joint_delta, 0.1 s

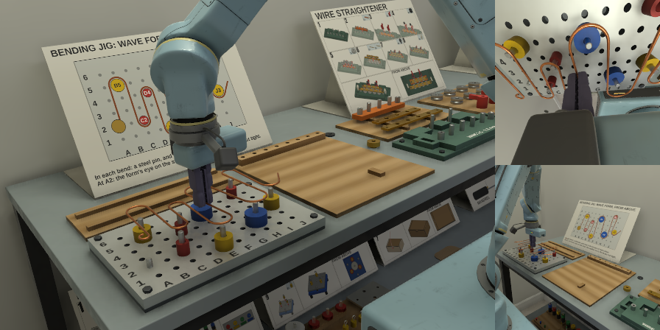R joints -16 31 32 113 -37 50 41, 410 295 72, -1 0 -100, 13 -99 0, 2. Torso joints 459. Camera -156 589 368, 78 -51 -37, -57 -82 -6

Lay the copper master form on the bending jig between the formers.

R497503497502497497503498
